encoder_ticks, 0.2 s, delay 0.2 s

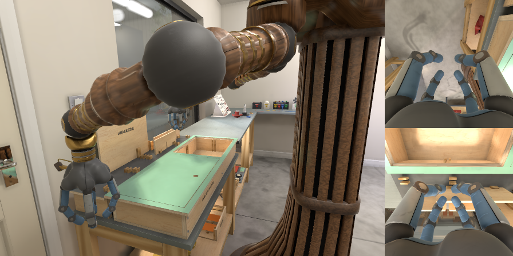R joints 59 77 -92 89 77 -88 -14, 716 -411 130, -1 1 -100, 71 70 0, 27, tips 0 -24 178, 22 -1 178, 0 23 179, -22 0 178. L joints 82 82 -108 105 77 -75 162, 562 531 72, 0 0 -100, 71 -71 0, 47, tips 0 33 179, 34 0 179, 0 -33 179, -34 0 179. Torso joints 400. Base. Camera 77 938 452, 36 -91 -22, -93 -36 -3
2717,2919,1001,3065,2925,1046,1894,27,0,-24,178,22,-1,178,0,23,179,-22,0,178,2975,2984,820,3244,2927,1199,3886,47,0,33,179,34,0,179,0,-33,179,-34,0,179,400,0,0,2048

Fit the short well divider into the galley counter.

2610,2930,1031,2849,2934,1068,1783,28,0,-24,178,23,0,179,0,24,179,-24,0,179,2977,2985,821,3246,2927,1199,3887,47,0,33,179,33,0,179,0,-33,179,-33,0,178,399,0,0,2048
